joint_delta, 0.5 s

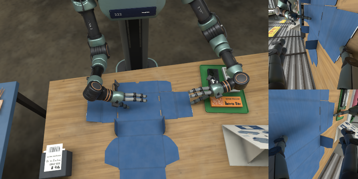R joints 20 -7 94 45 -104 -71, 511 -18 73, 4 76 -64, 1 64 77, 126, tips 0 -72 146, 12 74 147, -12 74 147. L joints 13 37 76 109 -87 -88, 509 275 83, 20 -94 -28, -5 28 -96, 126, tips 0 74 146, 12 -74 147, -12 -74 147. Torso joints 661. Base. Camera 853 8 922, -44 -3 -90, 5 100 -5

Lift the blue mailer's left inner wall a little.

R489515472529527481500t500471482i500500500m500500500 L509509636441522647498t500502499i500500500m500500500 T499 B500500500
